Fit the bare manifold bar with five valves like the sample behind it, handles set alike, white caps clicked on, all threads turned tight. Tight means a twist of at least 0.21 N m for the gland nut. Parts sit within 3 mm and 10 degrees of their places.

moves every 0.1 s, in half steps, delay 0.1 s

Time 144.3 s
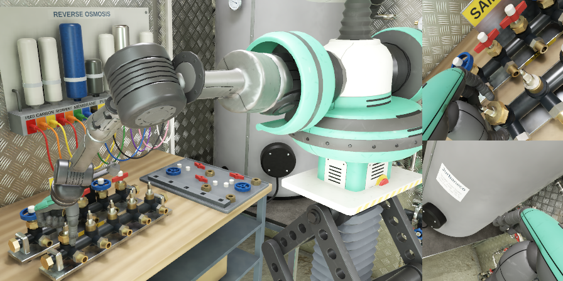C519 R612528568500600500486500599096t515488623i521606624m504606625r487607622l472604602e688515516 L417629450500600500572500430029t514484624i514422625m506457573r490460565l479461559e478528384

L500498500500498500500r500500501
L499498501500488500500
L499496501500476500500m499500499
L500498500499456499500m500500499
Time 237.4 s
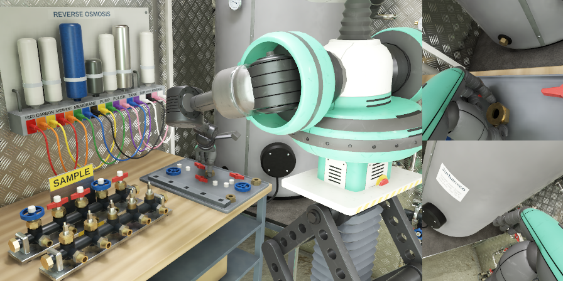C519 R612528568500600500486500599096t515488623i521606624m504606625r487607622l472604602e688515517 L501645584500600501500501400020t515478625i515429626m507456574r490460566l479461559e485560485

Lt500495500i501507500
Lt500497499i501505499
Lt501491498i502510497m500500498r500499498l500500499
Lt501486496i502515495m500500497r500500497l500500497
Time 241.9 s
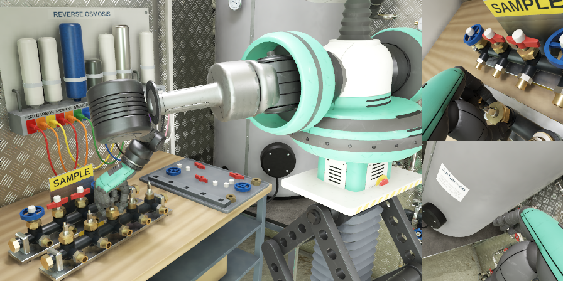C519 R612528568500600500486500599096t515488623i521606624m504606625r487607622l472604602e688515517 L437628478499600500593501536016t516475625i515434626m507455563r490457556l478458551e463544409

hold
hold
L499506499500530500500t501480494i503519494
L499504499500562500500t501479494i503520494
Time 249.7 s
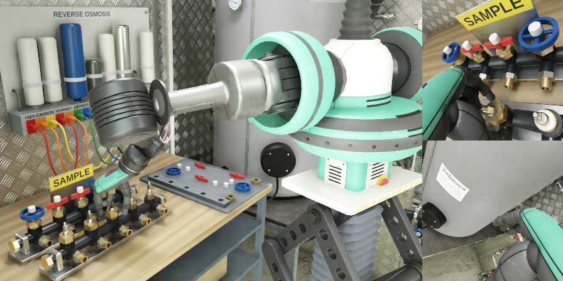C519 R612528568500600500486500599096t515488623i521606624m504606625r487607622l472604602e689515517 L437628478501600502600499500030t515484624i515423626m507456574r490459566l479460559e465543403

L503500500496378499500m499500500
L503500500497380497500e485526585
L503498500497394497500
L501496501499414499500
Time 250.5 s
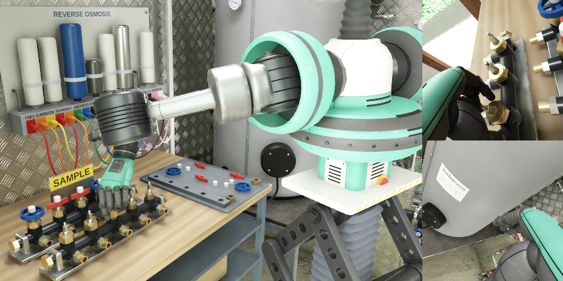C519 R612528568500600500486500599096t515488623i521606624m504606625r487607622l472604602e689515517 L437628478499600501521500598030t515484624i515423626m506456575r490459566l479460559e460551426

Lt500497500i500504500m501500500
Lt500495500i500507500
Lt500495500
Lt500495500i500507500
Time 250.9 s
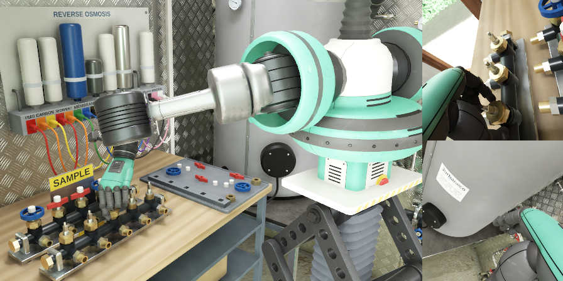C519 R612528568500600500486500599096t515488623i521606624m504606625r487607622l472604602e689515517 L437628478500600500521500598024t515481624i515428626m507457574r490459566l479460559e460551426

Lt500496500i500507500
Lt500496500i500502499m499500500
Lt500496500
Lt500495500i500501499
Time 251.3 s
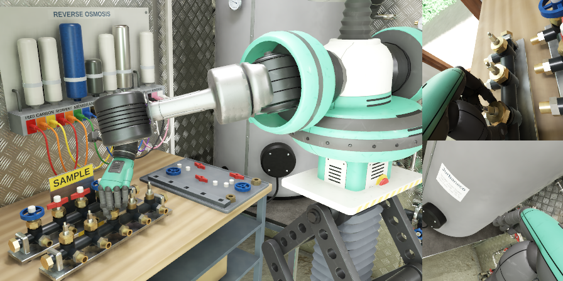C519 R612528568500600500486500599096t515488623i521606624m504606625r487607622l472604602e689515517 L437628478500600500521500598017t515476624i515431626m506457574r490459566l479460559e460551426

Lt500499500i500501500
Lt501494498i501509498m500500499r500500499
Lt501486496i502517496m500500497r500500497l500500498
Lt502481494i503521493l501500497
Li503520494m500500497r500500497
Lm500500497r500500497l501499498
L500500500m500500497l500500498
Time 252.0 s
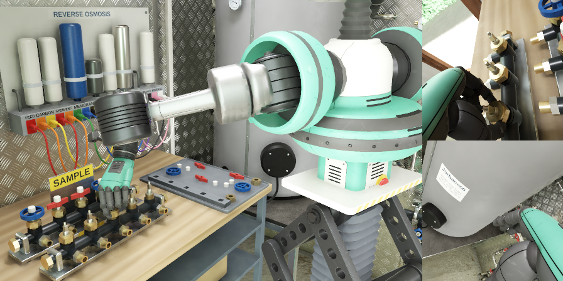C519 R612528568500600500486500599096t515488623i521606624m504606625r487607622l472604602e689515517 L437628478500600500521500598014t515473624i516433625m506457571r490460563l479460557e460551426

Li502520494m500500497r500500497l500500498
hold
Lm500500497r500499497l500499498
hold
L500502500m500500497r500499498l500499498
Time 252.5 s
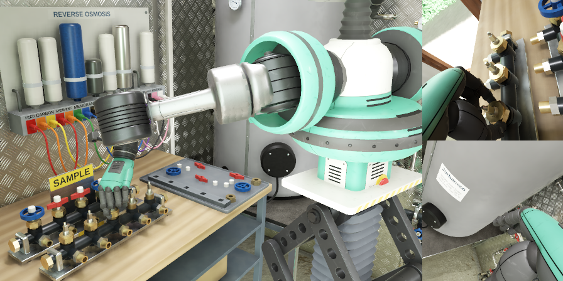C519 R612528568500600500486500599096t515488623i521606624m504606625r487607622l472604602e689515517 L437628478500600500521500598014t515473624i515433625m506456566r490459558l478459553e460552426

L500502500500506500500
L500502500500530500500
L500502500500562500500m500499499r499499499l500499499
L499502499500592500500
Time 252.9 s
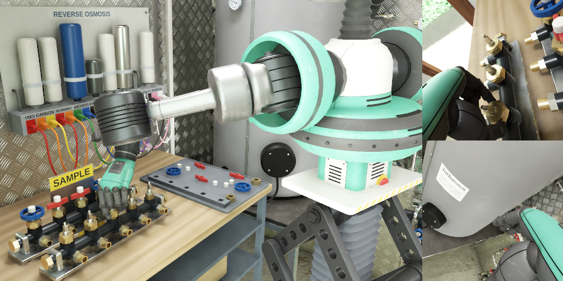C519 R612528568500600500486500599096t515488623i521606624m504606625r487607622l472604602e689515517 L437629478500600500534500594014t516473624i515432625m506456564r490458557l478459552e460551425

L499502499500612500500
L500502500500620500500
L499502501500622500500
L499502501500622500500
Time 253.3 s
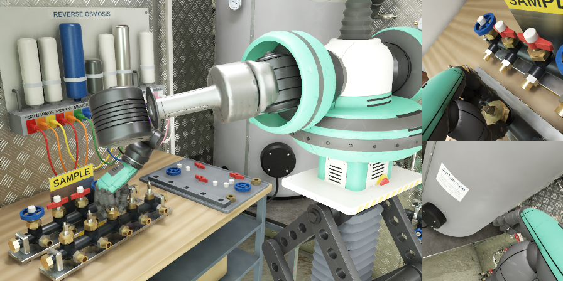C519 R612528568500600500486500599096t515488623i521606624m504606625r487607622l472604602e689515517 L437629478500600500589500545014t516473624i515432625m506456563r489458556l478458551e462547413

L500502500500624500500
L501502501501624499500
L501502501501620499500
L501502501501606499500e529476455
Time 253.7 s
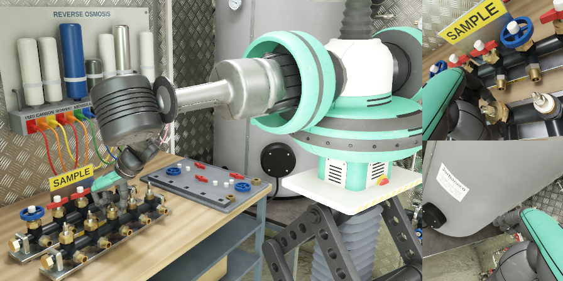C519 R612528568500600500486500599096t515488623i521606624m504606625r487607622l472604602e689515517 L437629478500600499592500462014t515473624i515433625m506456563r489458556l478458551e469540396

Re500498497 L501504501501590499500t501482495m500499500r500499499
L503502503501576499500
L501502501501564499500
L501502501501556499500
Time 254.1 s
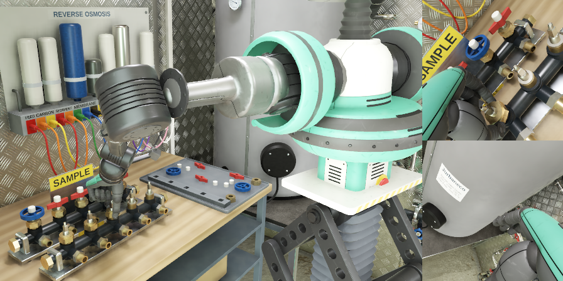C519 R612528568500600500486500599096t515488623i521606624m504606625r487607622l472604602e689515517 L437629478500600499554499416015t514473624i515433625m506455563r490457556l478458551e473535390

L501502501501552499500
L501502501501552499500
L501502501500556500500
L501502501500560500500
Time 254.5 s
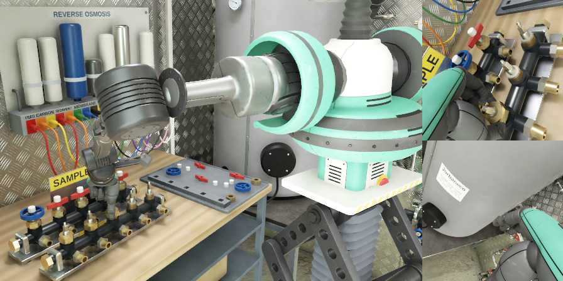C519 R612528568500600500486500599096t515488623i521606624m504606625r487607622l472604602e689515517 L437629478500600500520500402015t514474624i515433625m506455563r490457556l478458551e472535390

L501502501499574499500
L503502500500592497500
L504502501500608497500
L503502503500618500500
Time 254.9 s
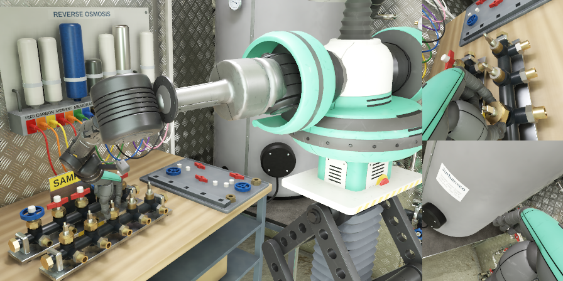C519 R612528568500600500486500599096t515488623i521606624m504606625r487607622l472604602e689515517 L437629478499600500465500406015t515474624i515433625m506455563r490457556l478458551e469539396

L504500501499622499500e465538590
L503500500499624499500
L503500500497624500500
L503500500497622500500
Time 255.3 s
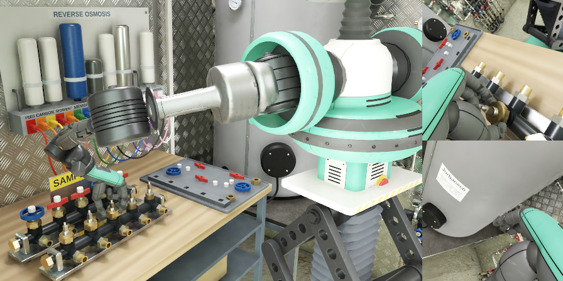C519 R612528568500600500486500599096t515488623i521606624m504606625r487607622l472604602e689515517 L437629478500600501407500463015t515474624i515434625m506455563r490457556l478458551e462547412

L503500500497622500500e487508589
L501500499497624500500
L500500500496616501500
L500500500496600501500t499479494
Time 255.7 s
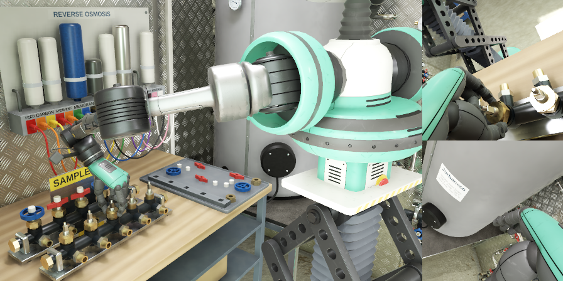C519 R612528568500600500486500599096t515488623i521606624m504606625r487607622l472604602e688515517 L437629478500600502411499546015t516474624i515434625m506455563r490457556l478458551e459549428

L500500500496572501500e498492521
L500500500497538500500
L500500500499514501500
hold
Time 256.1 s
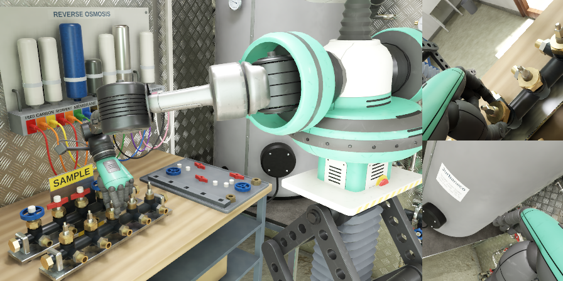C519 R612528568500600500486500599096t515488623i521606624m504606625r487607622l472604602e688515517 L437629478501600501437500578015t516474624i515434625m506455563r490457556l478458551e459548433

L500500500499500501500
Lt500489497i502510497
Lt500499500i500501500
Lt500501500i500499500
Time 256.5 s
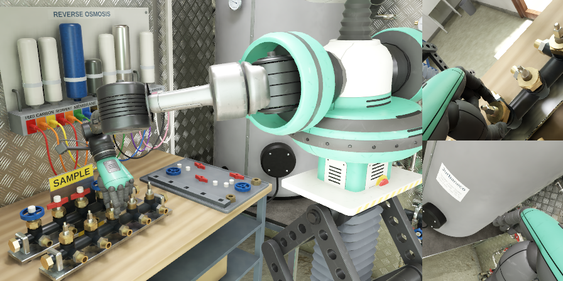C519 R612528568500600500486500599096t515488623i521606624m504606625r487607622l472604602e688515517 L437629478500600500438500578016t516475624i515433625m506455563r490457556l478458551e459548433

Lt500502500i500499500
Lt500502500i500499500
Lt500502500i500498500
Lt500507500i500492500m500501504r500501502l500501501
Lt499506500m500500506r500502506l501502505
Lt499505500m500500506r500501504l500501503
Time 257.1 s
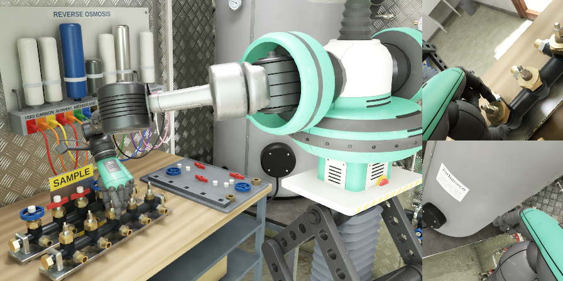C519 R612528568500600500486500599096t515488623i521606624m504606625r487607622l472604602e688515517 L437629478500600500438500578025t516481624i515426625m506455565r490458557l478458552e459548433

Li500498500m500500506r500503504l501501505
Lm500501505r500501505l500500503
Ll500500502
Lm500501502r500499503l500500502
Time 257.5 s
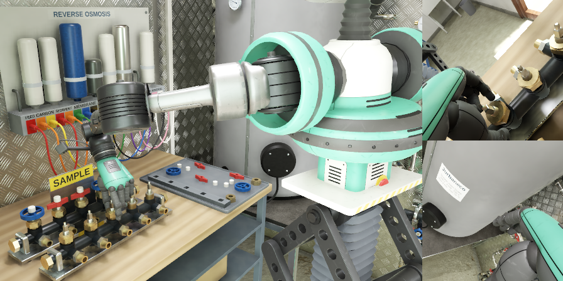C519 R612528568500600500486500599096t515488623i521606624m504606625r487607622l472604602e688515517 L437629478500600500438500578029t515484624i515423625m506456573r490460564l478460557e459548433

L500498500
Lr500500501
Ll501501501
L500498500500486500500
L500496500500458500500
L499496501500428500500
